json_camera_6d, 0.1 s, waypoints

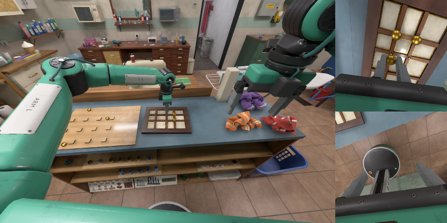R 239 -4 317, 0 73 69, 100 4 -5, 110. L -5 -18 691, 1 73 69, 7 69 -72, 22. Base. Camera 531, 0 -72 -69
{"right": {"position": [0.239, -0.004, 0.317], "rotation": [0.064, -0.687, 0.724, 0.998, 0.044, -0.047], "gripper": 0.110}, "left": {"position": [-0.005, -0.018, 0.691], "rotation": [0.997, -0.057, 0.049, 0.074, 0.686, -0.724], "gripper": 0.022}, "base": [0.000, 0.000, 0.000]}

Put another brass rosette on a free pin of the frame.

{"right": {"position": [0.239, -0.004, 0.317], "rotation": [0.064, -0.688, 0.723, 0.998, 0.043, -0.047], "gripper": 0.110}, "left": {"position": [-0.005, 0.002, 0.709], "rotation": [0.998, -0.052, 0.046, 0.069, 0.688, -0.722], "gripper": 0.000}, "base": [0.000, 0.000, 0.000]}
